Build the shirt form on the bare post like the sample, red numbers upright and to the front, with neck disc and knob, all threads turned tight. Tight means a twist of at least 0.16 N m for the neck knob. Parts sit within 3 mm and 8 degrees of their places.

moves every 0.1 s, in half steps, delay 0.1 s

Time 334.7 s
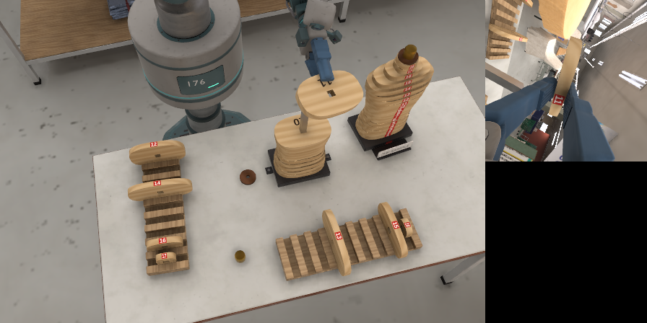C562 R536717423508508401512401493017e509620491

R452516535482526474500
R476512512492514486500
R490506505
hold
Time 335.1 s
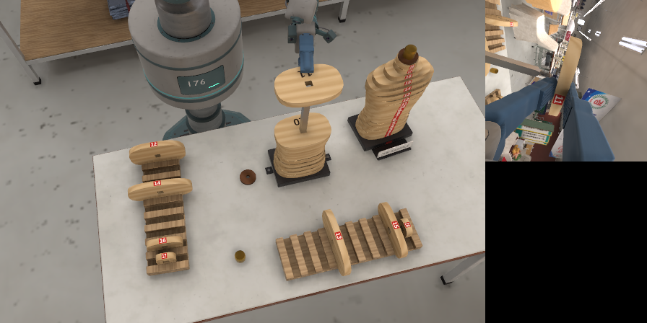C562 R529720427495500400500400500017e517627494

hold
hold
R500498500498500499500
R500498500
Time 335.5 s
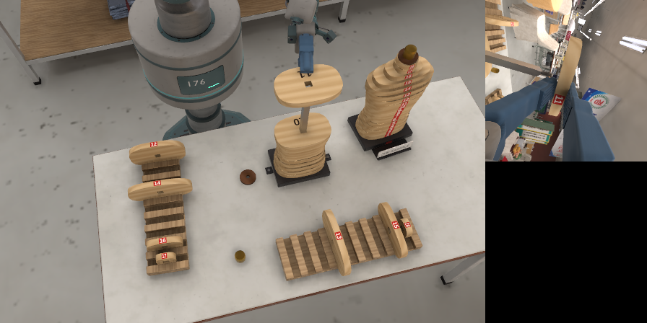C562 R529720428496500400500400500017e518627494

hold
R497498501
R497498501
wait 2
R497498501
R497500501
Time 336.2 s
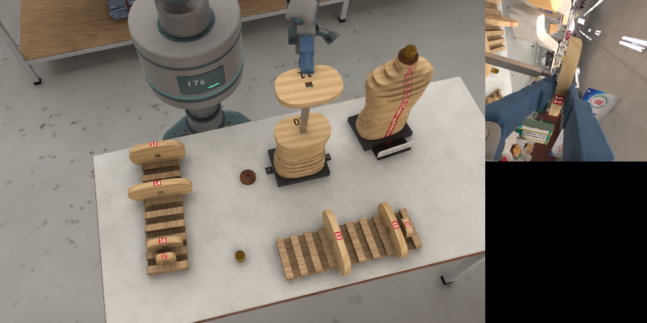C562 R530721427496500400500400500017e518628494

R496504499500498500500
R496508499500496500500
R494514498
R496522499
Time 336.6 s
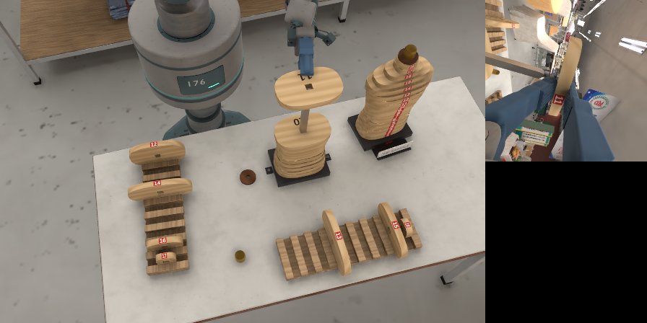C562 R529723427497500400500400500017e520629493

R498528499
R497532501
R497540503500498500500
R497552501
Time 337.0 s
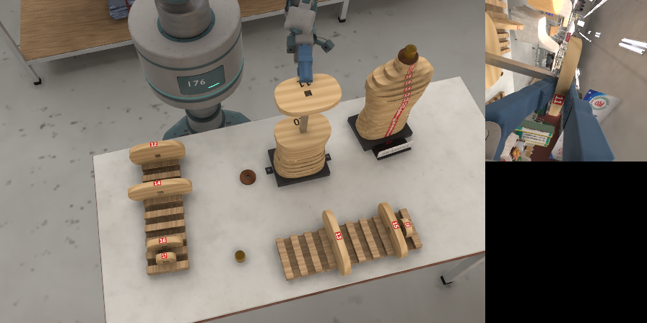C562 R530730427498500400500400500017e526636493

R497570501
R497592501
R497596501
R497586501
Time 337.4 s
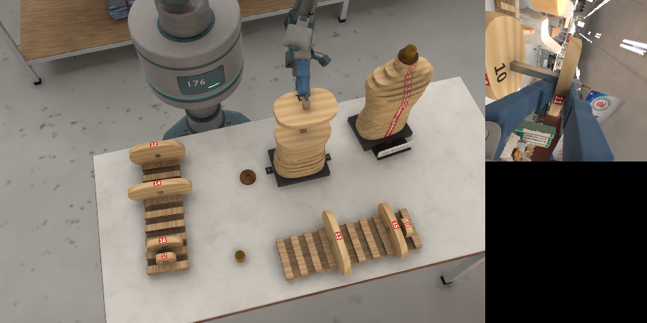C562 R530748426498499400500400501017e537655491

R497564501
R497542503
R497520503
R497506501
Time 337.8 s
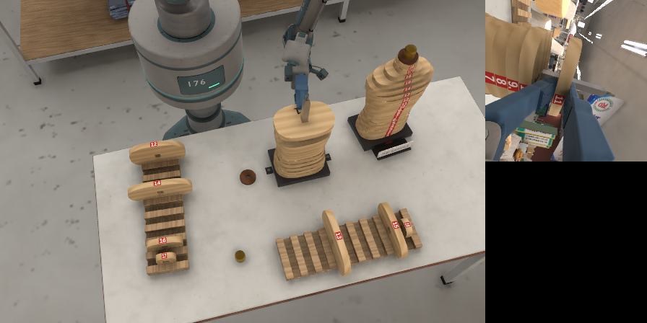C562 R529759427498500400500400500017e542665491

hold
hold
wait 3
R497494503
hold
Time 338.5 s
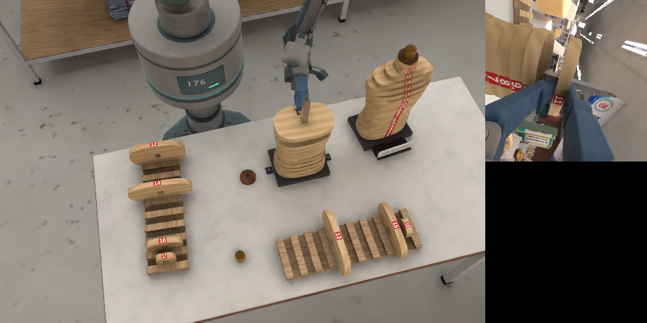C562 R529759427498500400500400500017e541665491

hold
R497496501
hold
R497498501500500500510
R497498501500500500506
hold
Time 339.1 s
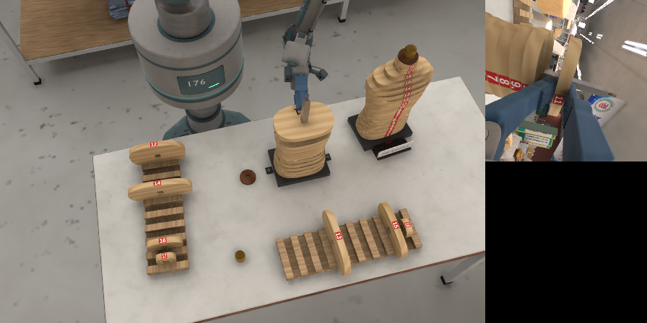C562 R529759427498500400501400500022e541665491

R497496501
hold
hold
hold
R497494501498500499500
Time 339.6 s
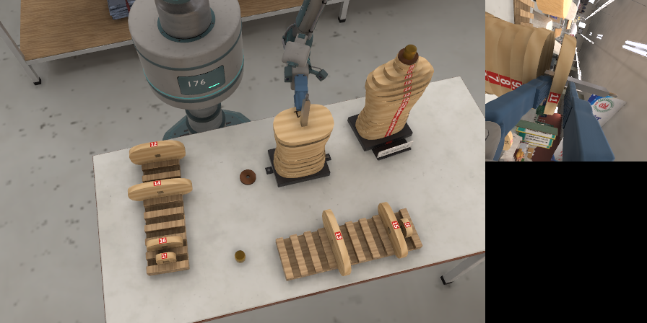C562 R529759426498500400501400500026e541665491

hold
hold
R499494504
R498494512
R498492523
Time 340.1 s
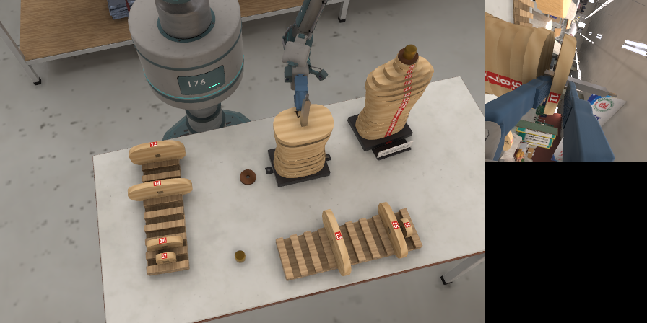C562 R529759427498500400500400500026e542665492

R500490539500500500500
R507480543504500506500
R521454528513496516500
R535430499521490528500
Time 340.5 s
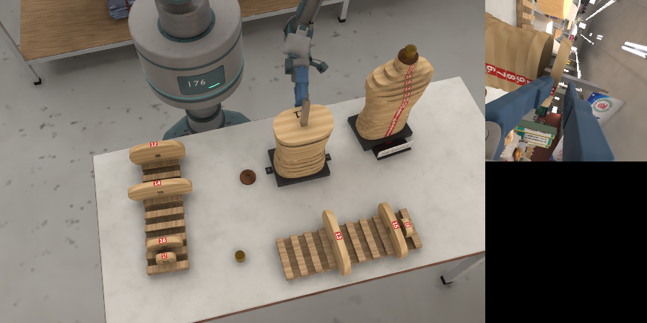C562 R532755434499504400505400496023e539658499

R545410466527482536500
R555400448528472539500
R556394438523464541500
R555398431516456543500
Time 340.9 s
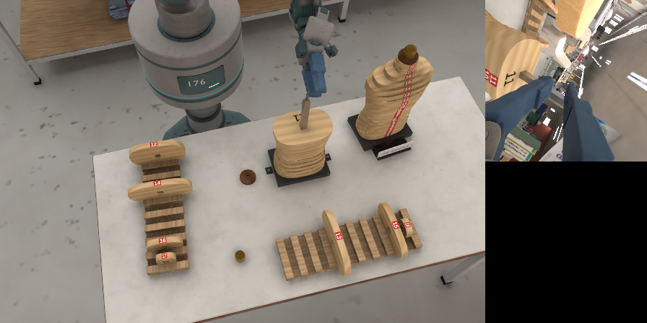C562 R543735424513523404534408482023e517627490

R548410422509448544500
R536424418502442544500
R517448417497440546500
R495474419496440548500
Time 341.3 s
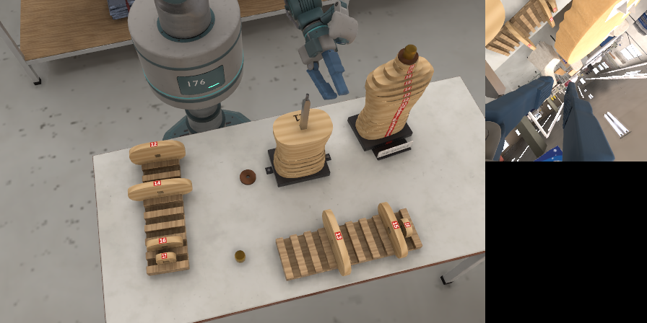C562 R551719407538534414566425499023e491611479

R469506426496440548500
R443532433498442549500
R413556447502446550500
R395570461504452551500
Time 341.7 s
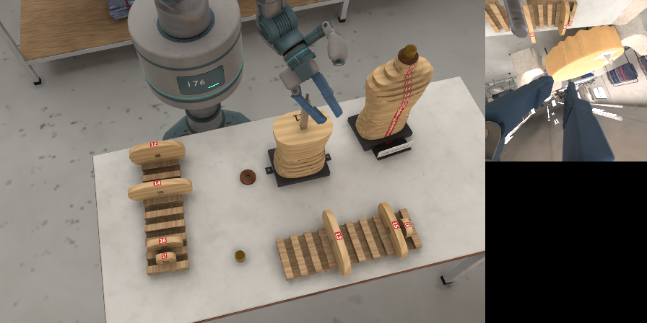C562 R540725392555550433582452532023e476608468

R383576480506456550500
R381578492507460548500
R379576502507462543500
R378574510506462541500
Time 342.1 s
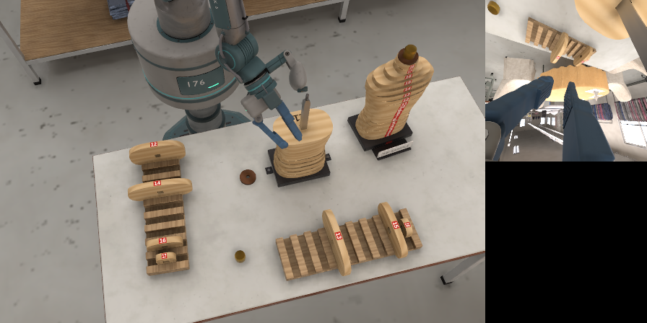C562 R516741389552570451581479555023e466609458

R377572519506462539500
R377570525507464537500
R376566531506464534500
R377564536507462531500
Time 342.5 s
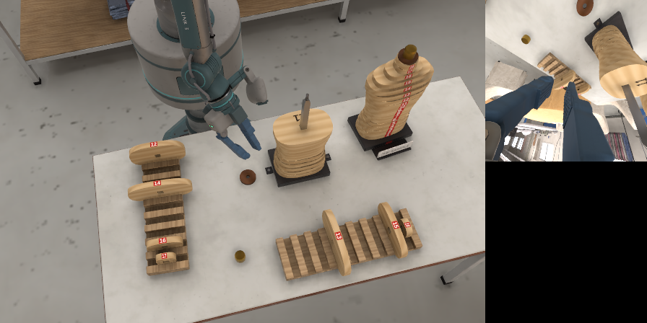C562 R490756394542584467566496575023e456612449

R377560540508460529500
R378558543508460524500
R379556547508460523500
R380554550507460520500
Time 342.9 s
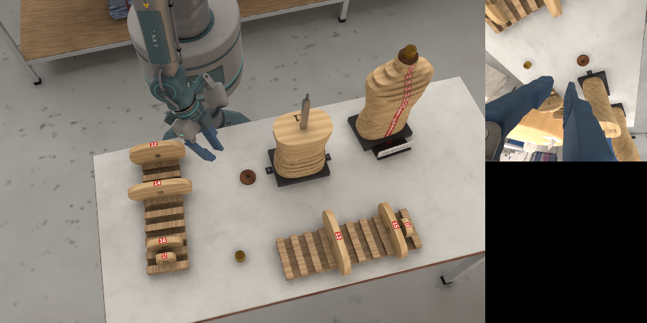C562 R464768402534592482543501590023e443617440

R381550552506460517500
R381548557506460513500
R381546557505460510500
R382542559503458508500
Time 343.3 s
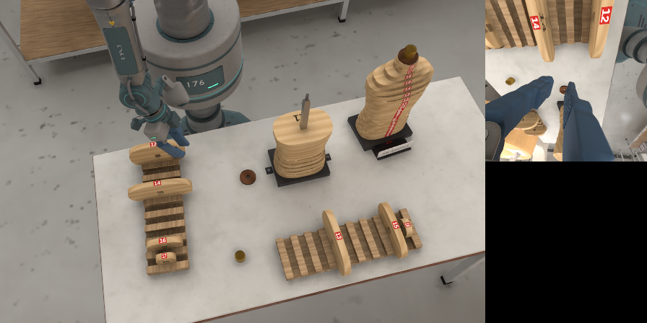C562 R438778413529595495515501599023e426624436

R388538557503460508500
R399534555502464505500
R428526543500472504500
R455516528500482504500
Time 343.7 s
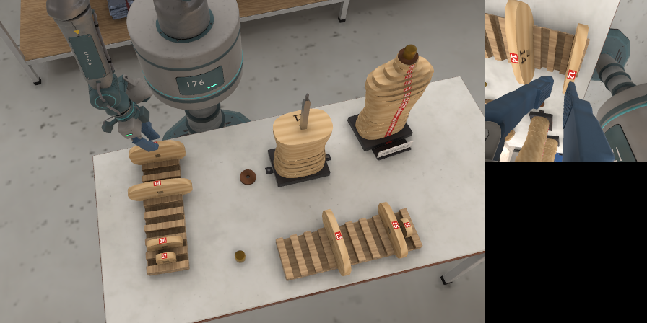C562 R417785423527596502489501599023e408630437

R482506514
R498500506501498503500
hold
hold
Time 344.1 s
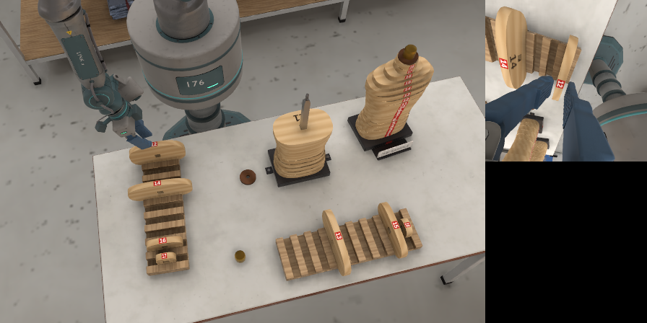C562 R414786425526597504486500599023e407630437

hold
hold
R504500501
hold
R503498503
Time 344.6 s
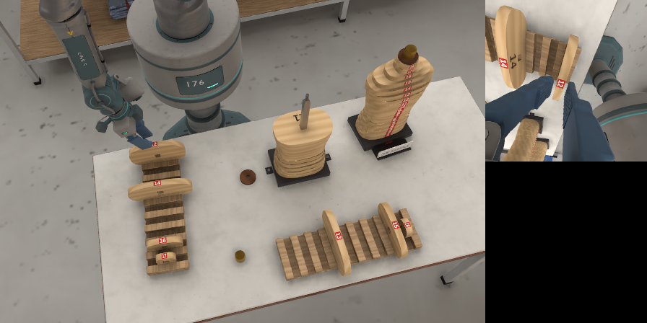C562 R415786425525597504486500599023e407631436

hold
hold
hold
R501502503
R501504503
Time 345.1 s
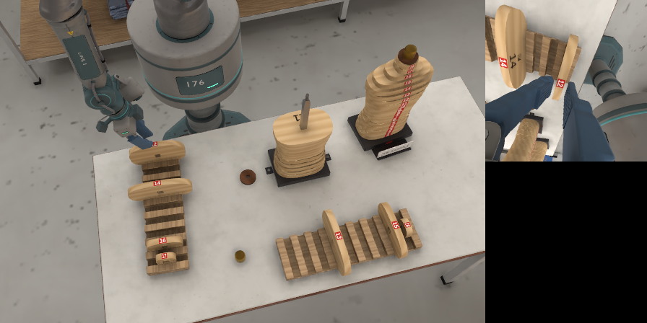C562 R415786425525597504486500599023e407631436

R501510503
R500516504
R502524505
R503530503
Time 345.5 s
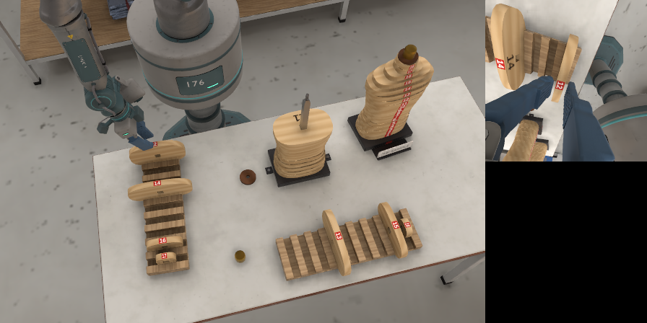C562 R415789425526597504486500599023e405634434

R506536502
R506536502
R506528502
R503516503
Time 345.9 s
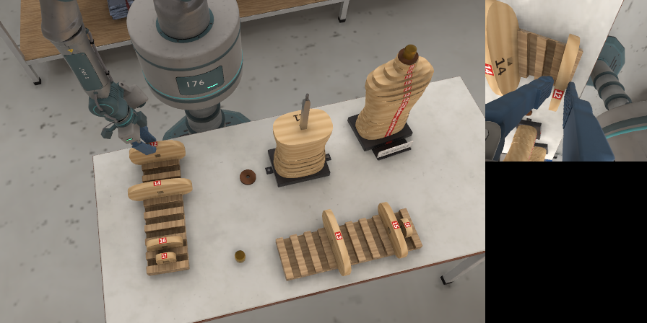C562 R415797425526597504486500599023e403641429

R503506503
hold
hold
hold
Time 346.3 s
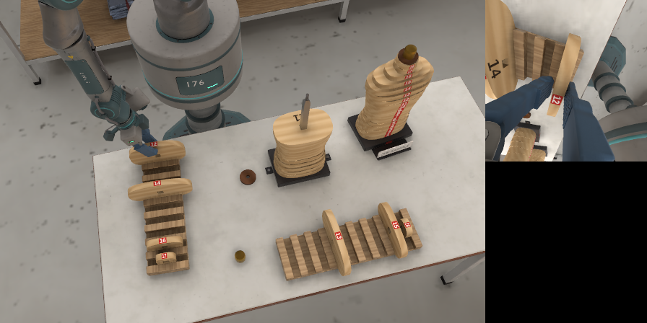C562 R416799426525597504486500599023e403642428

R502498501498500499477
hold
hold
hold
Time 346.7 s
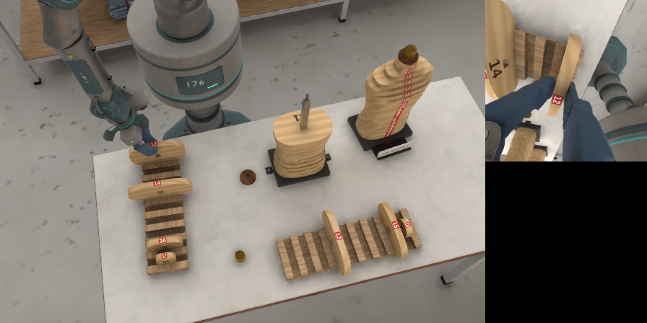C562 R416799425526597503486500599018e403642429

R501498503
hold
hold
R502498501
hold
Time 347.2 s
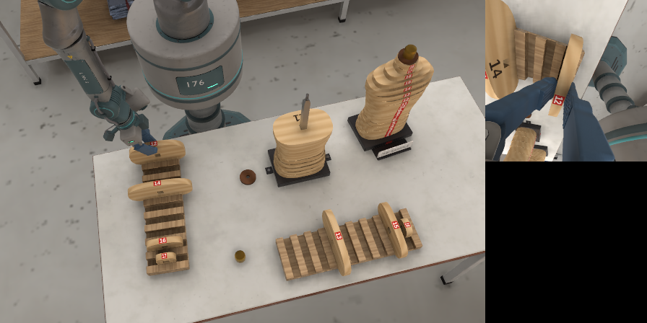C562 R416799425526597503486500599017e403642429

R503498499
R501498498500500500500
hold
R502494501
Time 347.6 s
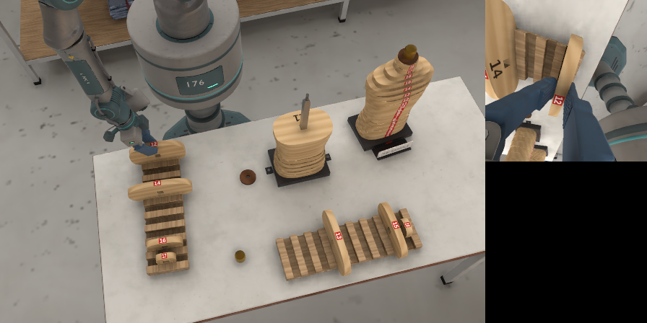C562 R416799425526597504486500599017e403642428

R501486503
R504470501
R506454500500502500500
R520446493500508500500
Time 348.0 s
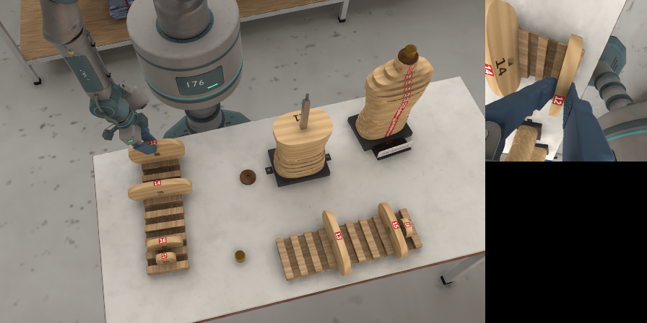C562 R416794424526597504486500599017e405637431

R544448481500516500500
R574452464500526500500
R602458452500538500500
R619458443496544499500
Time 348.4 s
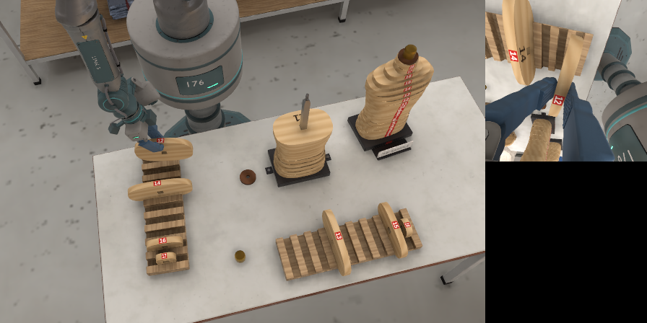C562 R430784417525597499505500600017e420628433

R626458442495548496500
R628454442492550493500
R629452443492552488500
R629448445489552485500
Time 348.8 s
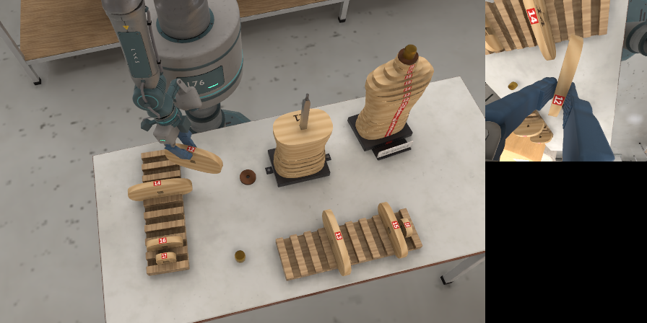C562 R456775405525596486539503592017e442621436

R628444447488554480500
R627438451487556478500
R628432453487556473500
R626426457486556469500
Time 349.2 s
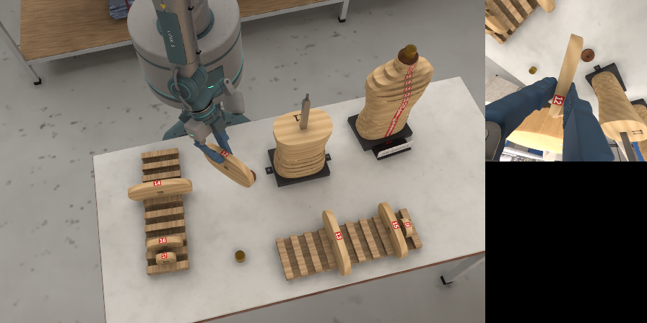C562 R483764394530590468572501569017e458615444

R624420463487558463500
R621414470486558458500
R616408477485560456500
R608400486484560453500
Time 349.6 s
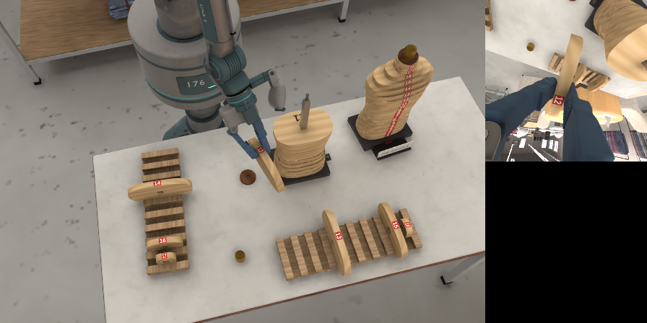C562 R508747388535577447592482534017e469610457

R599394500483558450500
R585394518483558450500
R569398533483558450500
R550406547480558452500
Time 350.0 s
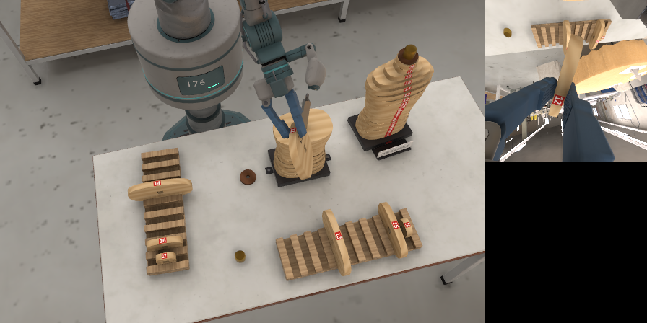C562 R527726391531558424587452498017e474606473

R532416560480558452500
R517434573481558450500
R503454581479556449500
R493478583475552447500
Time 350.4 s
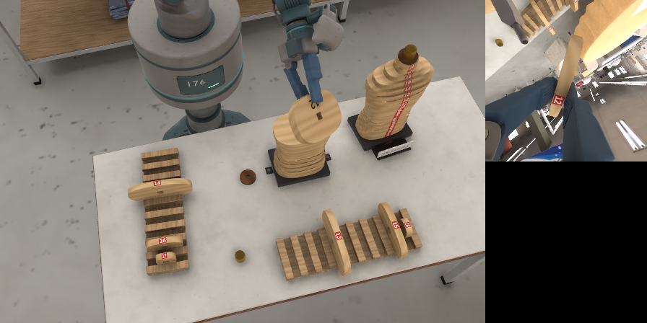C562 R532712405513538409559423476017e481605485

R488500581470548445500
R485520576464538443500
R486536570457526445500
R488538553461514452500
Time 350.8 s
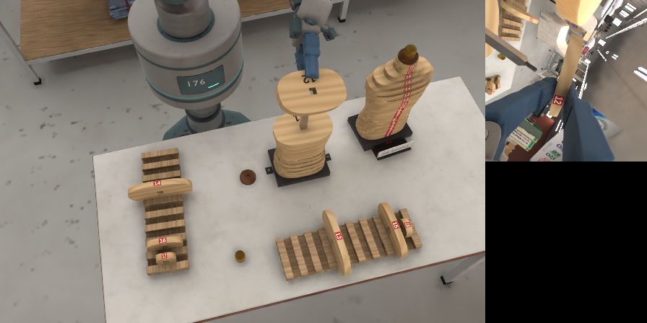C562 R530715421497513401517402486017e504616491

R491532535471506465500
R492520516485502479500
R493508506
hold
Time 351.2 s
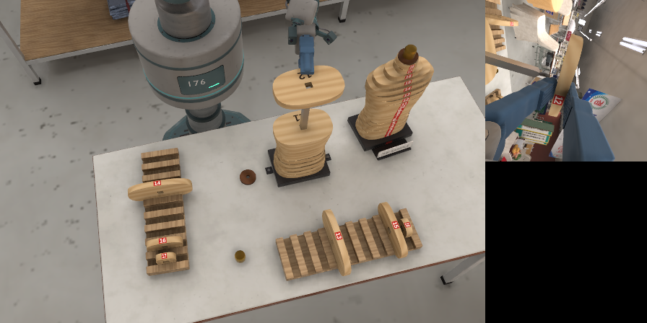C562 R529720426496500400500400500017e517627493

hold
hold
hold
hold
R494498500
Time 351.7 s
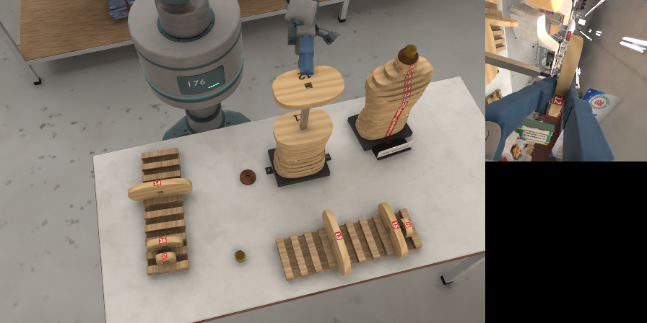C562 R529720426496500400500400500017e517627493

hold
hold
hold
R497498501498500499500
R497500501
